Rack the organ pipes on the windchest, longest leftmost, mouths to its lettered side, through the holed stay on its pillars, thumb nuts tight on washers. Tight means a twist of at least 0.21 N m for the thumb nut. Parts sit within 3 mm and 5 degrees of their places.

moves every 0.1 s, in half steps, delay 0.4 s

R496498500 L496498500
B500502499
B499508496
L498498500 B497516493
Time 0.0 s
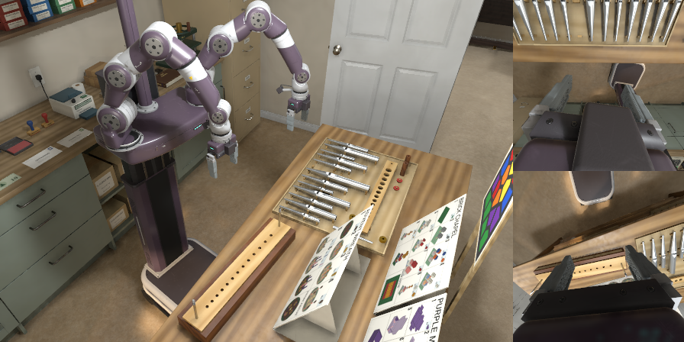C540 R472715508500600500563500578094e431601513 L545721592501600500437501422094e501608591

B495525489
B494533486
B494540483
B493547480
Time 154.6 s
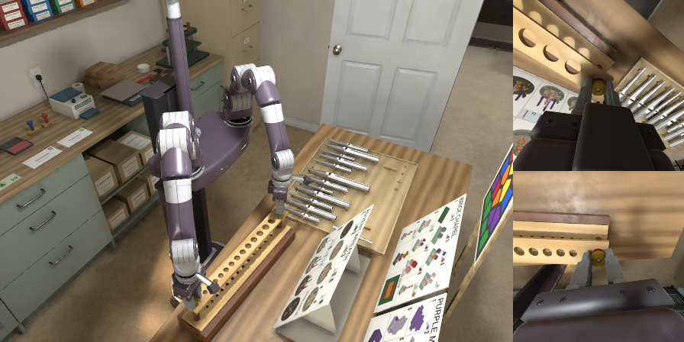C540 R455752400499600500444500417027e447647451 L523751494500600499536501593025e505644539

hold
hold
R498498502500500500510 L500498502500498500512
hold
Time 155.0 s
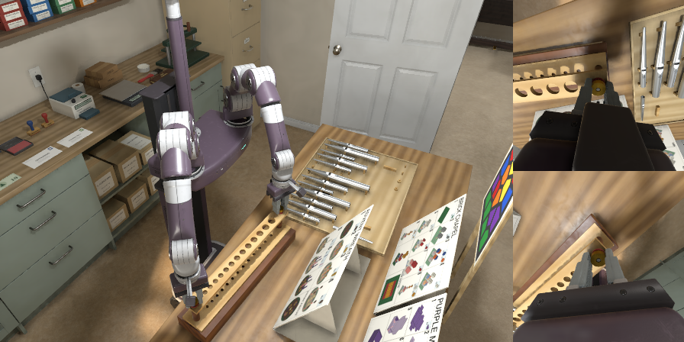C540 R455752399500600500407500463027e447647451 L523751494500600500583500557025e505644539

hold
L498498504500500500500
R500496504500492500500 L498498504500494500500
R498496504500456500500 L498498504500456500500
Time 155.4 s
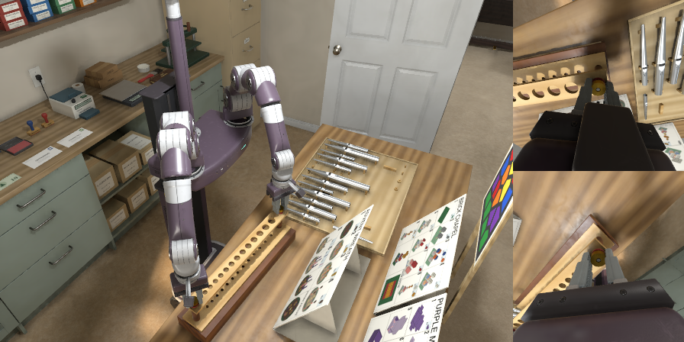C540 R455752399500600500406500465036e447647451 L523751494500600500584500555025e505644539

R498498504500418500500 L498498502500416500500
R498498502498398500500 L500498502500396498500
R500498502498394500500 L500500502500394498500
R500498502500392500500 L498498504500392500500
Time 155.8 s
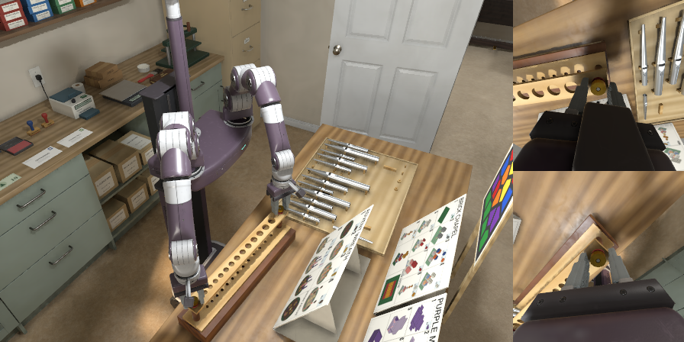C540 R455752399499600501408500460037e447647451 L523751493500600500581500559037e505644539

R500498504500392500500 L498498504500392500500
R498498504500392500500 L498498502500392500500
R498496504500394500500 L498498502500394500500
R498498502500394500500 L500498502500394500500
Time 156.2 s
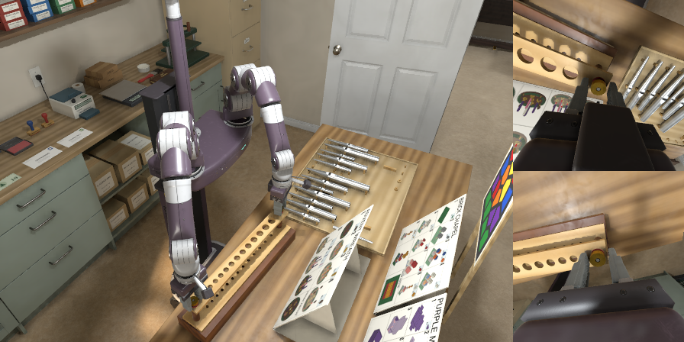C540 R455752399499600500450499414037e447647451 L523751493500600500530500595037e504644539

R500498502500392500500 L500498504500392500500
R500498502500392500500 L500500504500392500500
R500496502500392500500 L498498502500392500500
R498496504500392500500 L498498502500392500500
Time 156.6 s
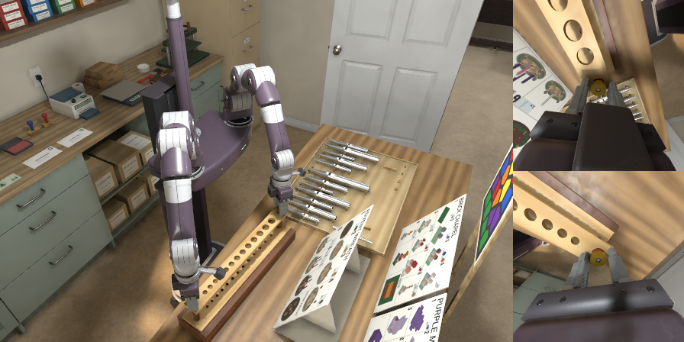C540 R455752400499600500534500406037e447647451 L523751493500600499446501584037e505644539

R498498504500394500500 L498498502500392500500
R498498504500394500500 L498500504500392500500
R500498502500392500500 L500500504500392500500
R500498502500392500500 L500498504500392500500
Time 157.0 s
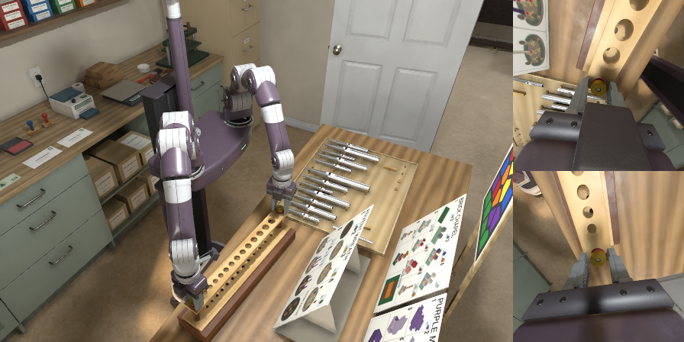C540 R455752399500600500590500457037e447647451 L523751493500600499402500521037e504644539

R498498502500392500500 L500498502500392500500
R498496504500392500500 L498498502500392500500
R498496504498394500500 L498498502500394500500
R500498502498394500500 L498498504500394500500
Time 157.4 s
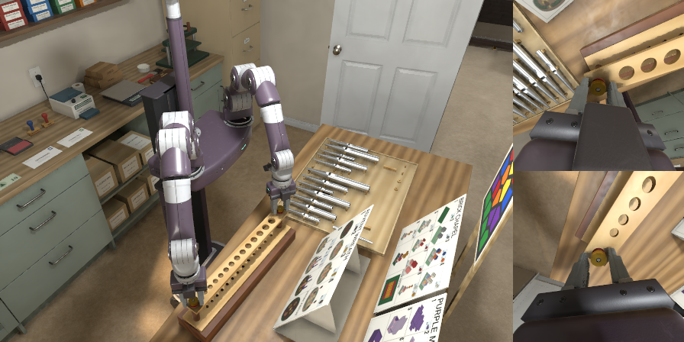C540 R455752399500600500594500533037e447647451 L523751493500600499416500446037e504644539

R500498502500392500500 L498498504500392498500
R498498504500392500500 L500498502500392498500
R498498502500392500500 L500498502500392500500
R498498502498394500500 L498498504498394500500
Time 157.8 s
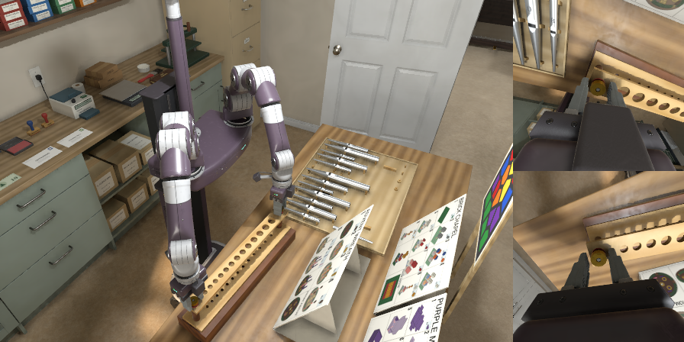C540 R455752400500600500553499585037e447647451 L523751493500600500468500405037e504644539

R500496502498394500500 L498498504498394500500
R498496504500394500500 L498498502500392500500
R498496504500392500500 L500498502500392500500
R498498502500392500500 L500498502500392498500
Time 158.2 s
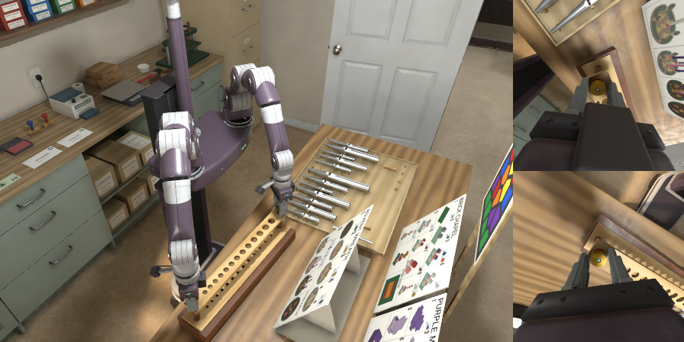C540 R455752400500600501477499597037e447648451 L523751493501600500545500411037e504644539

R500498502500400500500 L498498502500400498500
R500498502500436500500 L498498502500436500500
hold
L500498504500496500500
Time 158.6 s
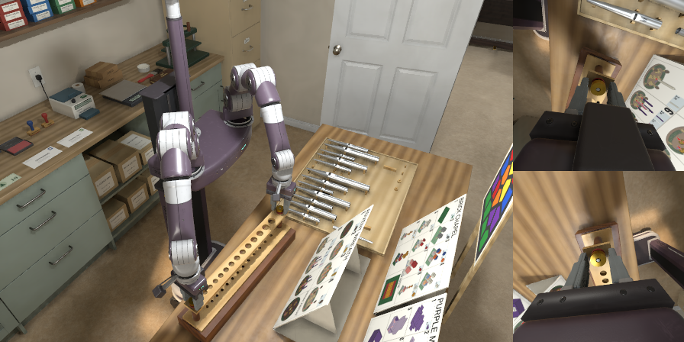C540 R455752400499600501416499554037e447647451 L523751494500600500595500467037e504644539

R498498504498500498477 L498498504500500500477
hold
R498496504500500500500
hold
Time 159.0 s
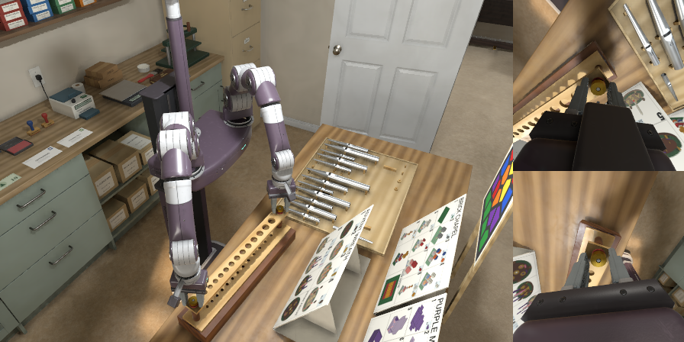C540 R455752399499600501400499508037e448648451 L523751493500600500599500515037e504644539

R498496504500508500500 L500498502500508500500
R498496502500548500500 L500498502498546500500
R498496502500590500500 L500498502498588500500
R498498502500612500500 L500500502500612500500
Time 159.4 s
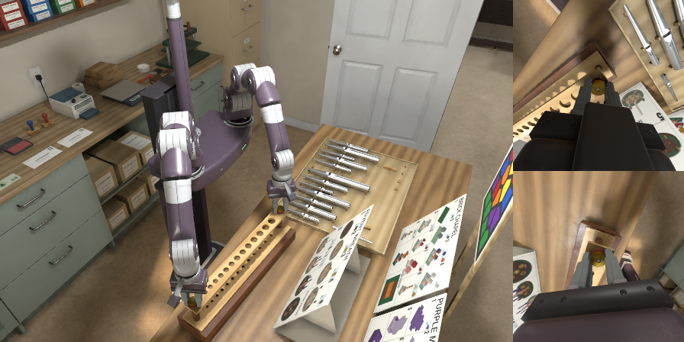C540 R455752399499600501400499508026e447647451 L523751494500600500599500515027e504644539

R498498502500614500500 L500500502500616500500
R500496502500614500500 L500498502500614500500
R500496502500614500500 L500498502500614500500
R500496502500614500500 L500498502500616500500
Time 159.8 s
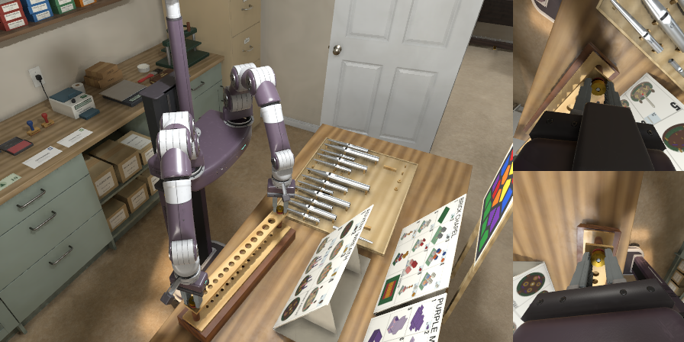C540 R455752400500600501408499540025e447647451 L523751494500600500599500483027e504644539

R500496502500614500500 L500498502500616500500
R500496502500616500500 L498498502500614500500
R500496502500616500500 L498498502500614500500
R500496502500616500500 L498498502500616500500
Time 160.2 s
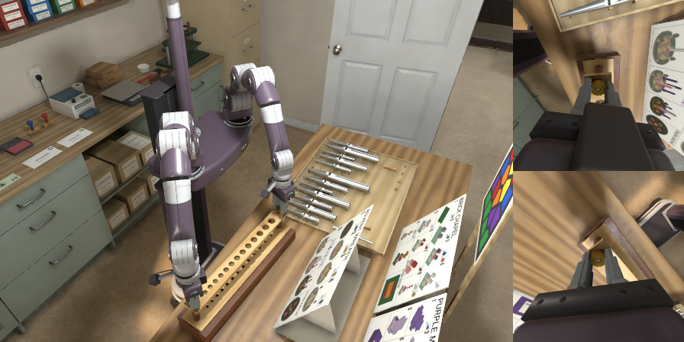C540 R455752400500600501467499595025e447647451 L523751494501600500554499416027e504644539

R500498502500614500500 L498500502500616500500
R500498502500614500500 L498500502500614500500
R500498502500616500500 L498500502500614500500
R498498502500616500500 L498500502500616500500
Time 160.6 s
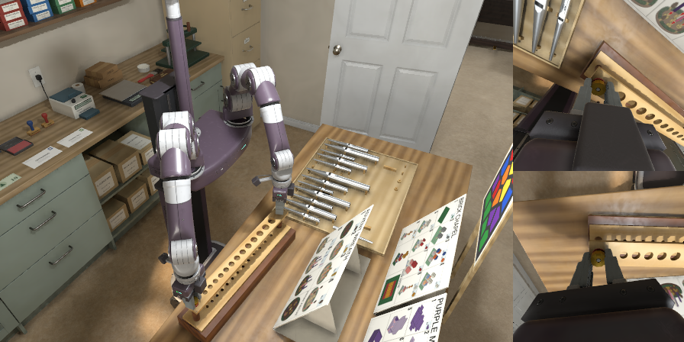C540 R455752400500600500548500588025e447647451 L523751493501600499474500403027e504644539

R498498500500614500500 L500500502500616500500
R498498500500614500500 L500498502500616500500
R498496500500616500500 L500498502500616500500
R498496500500616500500 L500498502500614500500
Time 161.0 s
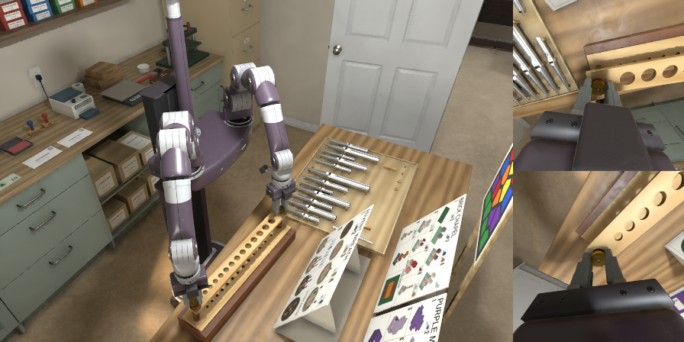C540 R455752400500600500599500513025e447647451 L523751493501600499407500464027e504644539

R498496502500616500500 L500498502500614500500
R498496502498614500500 L500498502500614500500
R498498502498614500500 L500498502500616500500
R498498502500616500500 L500498502500616500500
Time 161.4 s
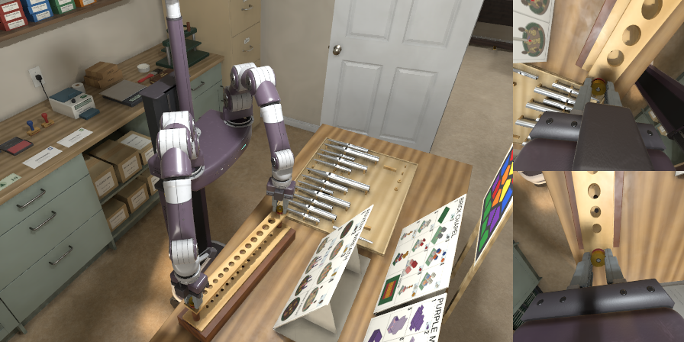C540 R455752400500600500583500444025e447647451 L523751493500600499407501536027e504644540

R498498502500616500500 L500498502500616500500
R498498502500614500500 L500498502500614500500
R498498502500614500500 L500498502500614500500
R498498502500616500500 L500498502500614498500
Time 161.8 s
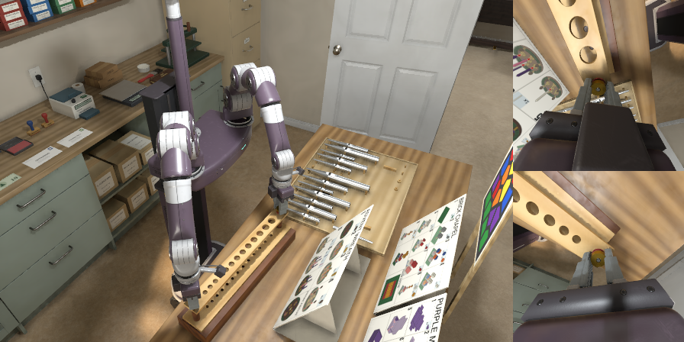C540 R455752400500600500503500400025e447647451 L523751493500600499474501596027e504645539

R498498502500608500500 L500498502498608498500
R498498502500568500500 L500498502500570500500
R498496502500528500500 L498498502500528500500
hold
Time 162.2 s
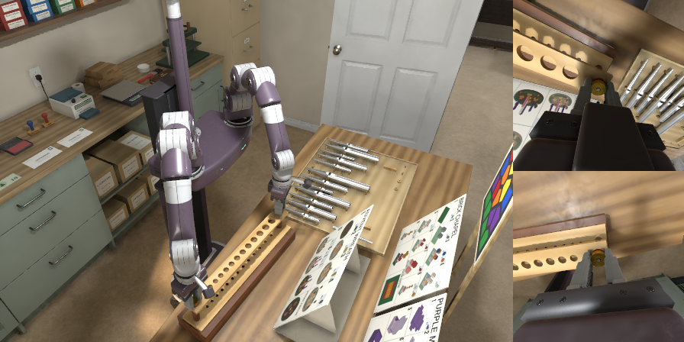C540 R455752400499600500428500430025e447648451 L523751494500600500553500585027e504645539

hold
R498496502500498500512 L500498502500500500510
hold
L498500504
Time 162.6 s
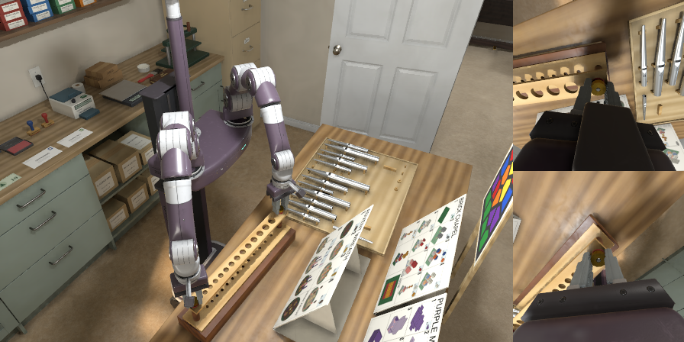C540 R455752400499600500406500465025e447648451 L523751494500600500583500556027e504645539

hold
R500498504500494500500 L498498504498492500500
R500498504500458500500 L500498502498456500500
R498498504500418500500 L500498502500418500500
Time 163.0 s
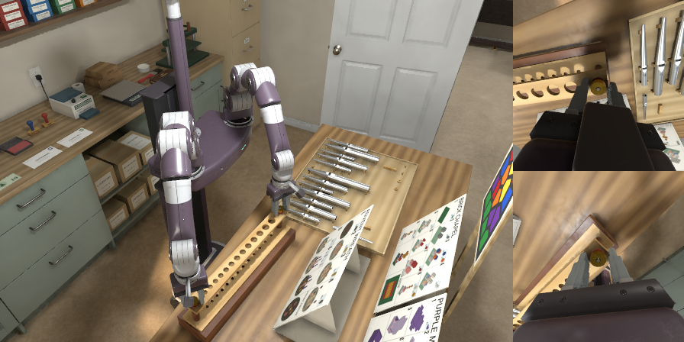C540 R455752399499600500406500465037e447647451 L523751493500600500583500556037e504645539

R498498502500396500500 L498498502500398500500
R498498502500392500500 L498498504500394500500
R500498502500392500500 L498498504500392500500
R500498504500392500500 L500498504500392500500
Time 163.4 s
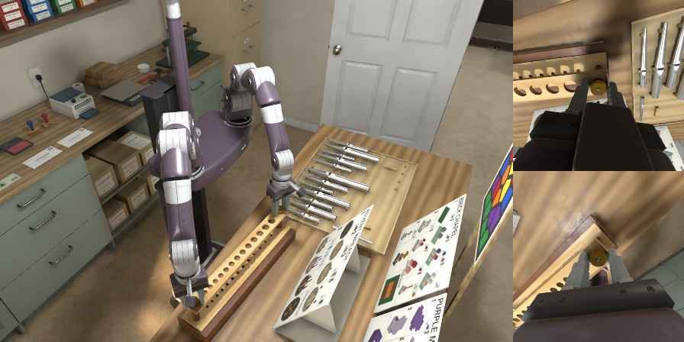C540 R455752399499600500415500447037e447647451 L523752493500600499570501572037e504645539

R500498504500394500500 L500498502500392500500
R498496502500394500500 L500498502500394500500
R498496502500392500500 L498498502500394500500
R498498502500392498500 L498498502500392500500
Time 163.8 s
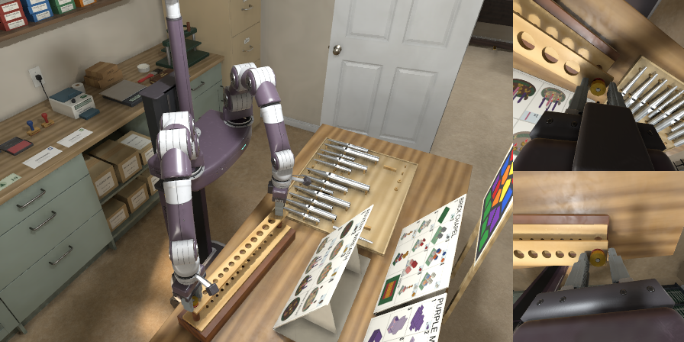C540 R455752399499600500477500403037e448648451 L523751494500600499500501600037e504645540

R498498504500392498500 L498498502500392500500
R500498504500392500500 L498498504500392500500
R500498502500392500500 L500498504500394500500
R500498502500394500500 L500498502500394500500
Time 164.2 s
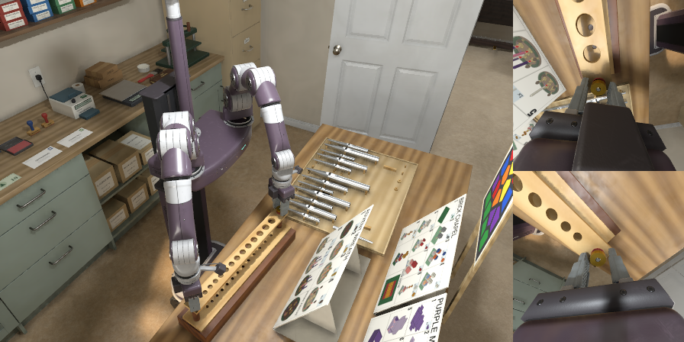C540 R455752399499600500552500415037e447647451 L523751493500600499430501571037e504645540

R498496502500394500500 L500498502500392500500
R498496504498392500500 L498498502500392500500
R498498504498392500500 L498498504500392500500
R498498504500392500500 L498498504500394500500
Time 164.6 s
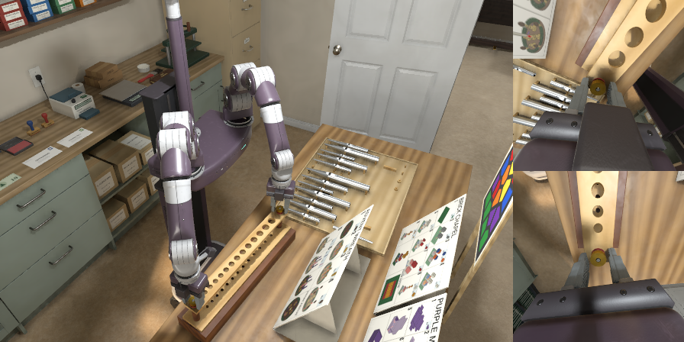C540 R455752399500600500597500476037e447648451 L523751494500600499400501502037e504645540

R500498502500394500500 L500498502500394500500
R500498502500392500500 L500498502500394500500
R500498502500392500500 L498498502498394500500
R498496504500392500500 L498498502498392498500
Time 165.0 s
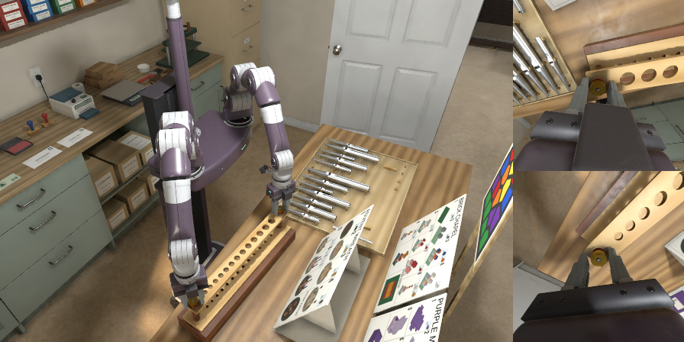C540 R455752400500600500586500551037e447647451 L523751494501600500428500431037e504645540

R498496504498394500500 L498498504500392500500
R498496502498394500500 L498498504500394500500
R500498502498392500500 L500498502500392500500
R500498502500392500500 L500498502500392500500
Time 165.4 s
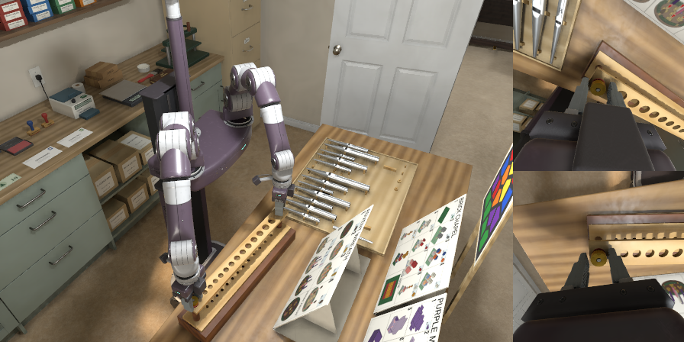C540 R455752399500600501525499597037e447648450 L523751493500600499497499400037e504645540

R498498504500392500500 L500498502500394500500
R498498502500392500500 L498498502500394498500
R498496502498394500500 L498498502500392498500
R498496502498400500500 L498500504498400498500
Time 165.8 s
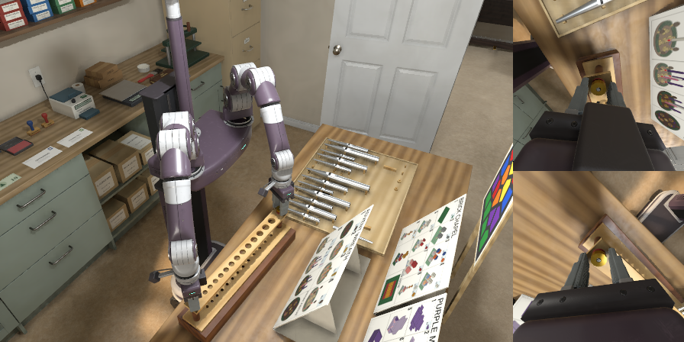C540 R455752399500600501450499586037e447648451 L523751493500600500568500427037e504645539

R498498504500436500500 L500500504498436500500
R500498504500476500500 L500498504500476500500
L498498502500496500500
R500498502500500500477 L498498502500500500477
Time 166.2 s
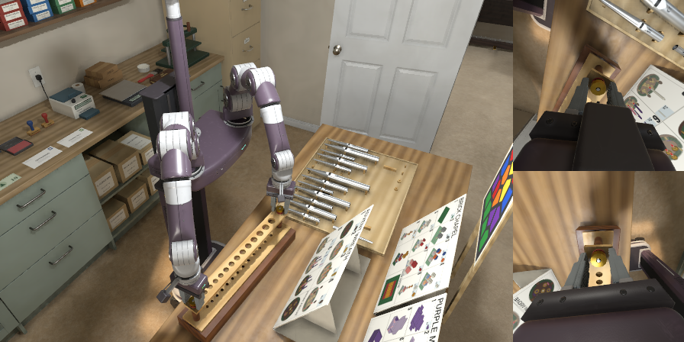C540 R455752399499600500404499527037e447647451 L523751493500600500600500495037e504645539

hold
hold
hold
R498496502500508500500 L500498502500508500500
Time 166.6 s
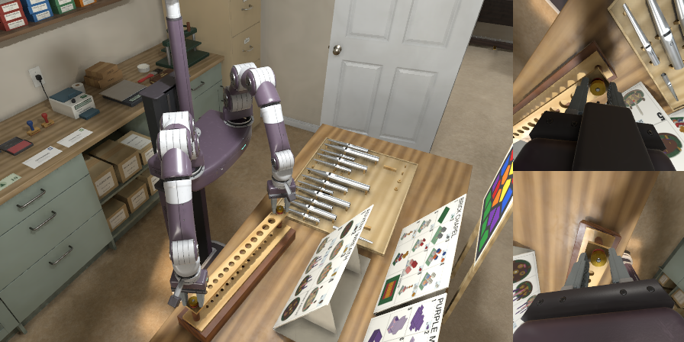C540 R455752399499600500400499508037e448648451 L523752493500600499599500515035e504645540

R498496502500546500500 L500498502500546500500
R498496502500588500500 L500498502500588500500
R498496502498610500500 L500498502500612500500
R498496502498616500500 L500498502500616500500
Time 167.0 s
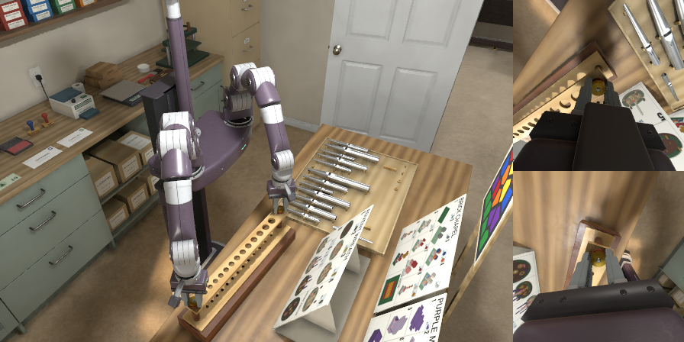C540 R455752399499600501400499508027e448648451 L523752494500600500599500514025e504645539

R500496502500616500500 L500498502500616500500
R500496502500616500500 L500498502500616500500
R500496502500616500500 L500498502500618500500
R500496502500614500500 L500498502500616500500
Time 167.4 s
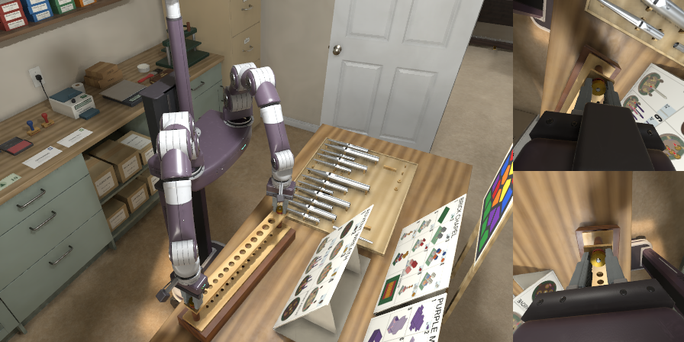C540 R455752400499600501424499565027e447648451 L523752494500600500589499454025e504645539

R500496502500616500500 L500498502500616500500
R500496502500616500500 L500498502500614500500
R500498502500616500500 L500498502500616500500
R500498502500500500500 L500498502500500500500
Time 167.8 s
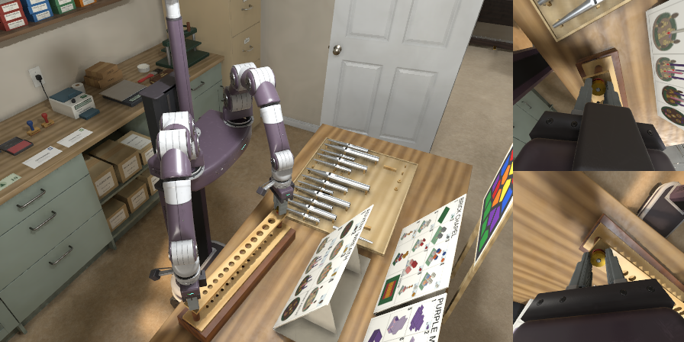C540 R455752400500600501497499600027e447648451 L523752493501600499524499403025e504645540

hold
hold
hold
hold
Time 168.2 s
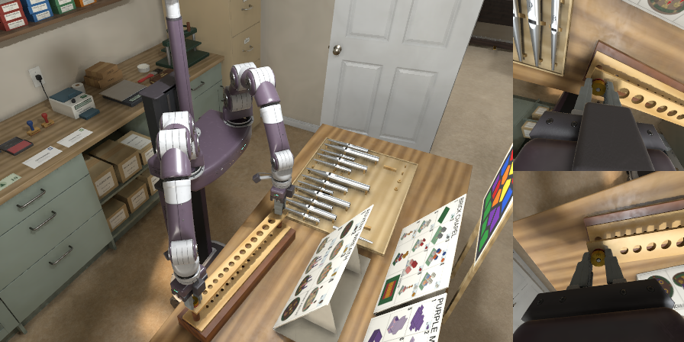C540 R455752400500600500564500577025e447648451 L523752493501600499455500411025e504645540

R498498502500500500500
R498498502500504500500 L498498502500504500500
R498498502500510500500 L498498502500510500500
hold
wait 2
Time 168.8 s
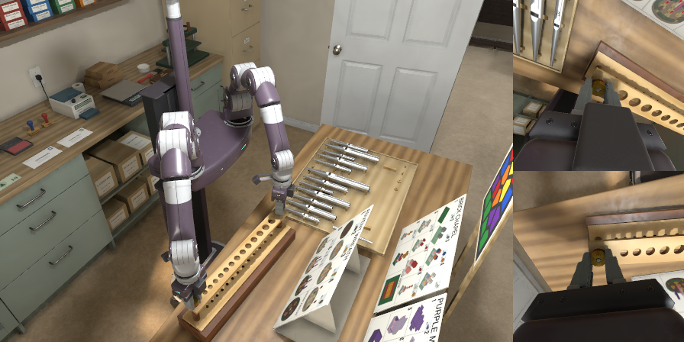C540 R455752400500600501548500588025e447648451 L523752493501600499473500404025e504645540

R500498502500524500500
R500498502500542500500
R500498502500534500500
hold
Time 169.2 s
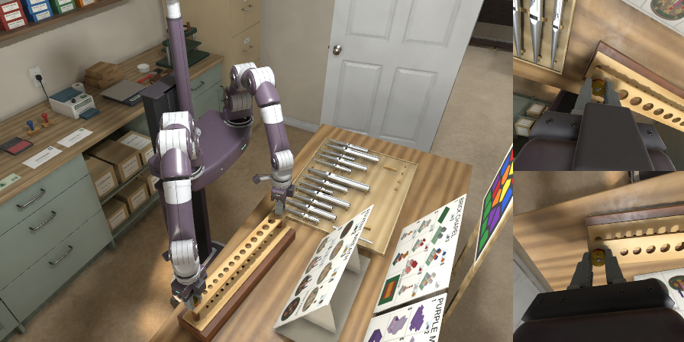C540 R455752400500600501551500586025e447648451 L523752493501600499469500405025e504645539

hold
hold
R498498502500502500516 L498498502500502500516
hold
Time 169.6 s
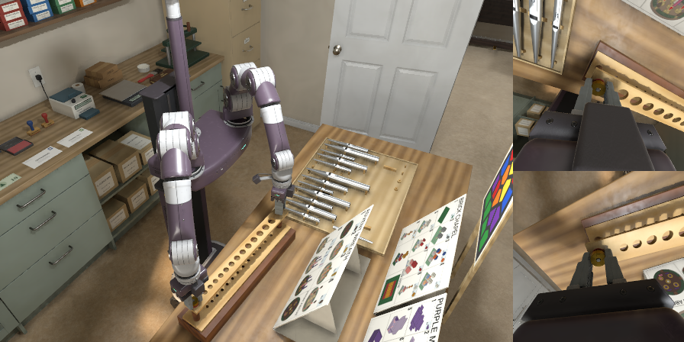C540 R455752400500600501567500574025e447648451 L523752493501600499469500405025e504645540

hold
hold
R500488504 L500490504
R500474504 L500472504
R498456504 L498460504
